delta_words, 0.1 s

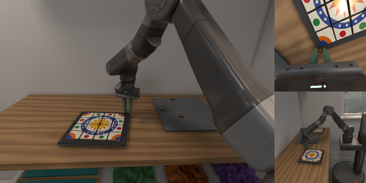R -39 352 684, 0 100 0, -95 1 32, 17. Base. Camera 387, 1 34 94, 100 -3 0

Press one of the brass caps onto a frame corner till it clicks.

R down 1 away 1 close 8 B500500500
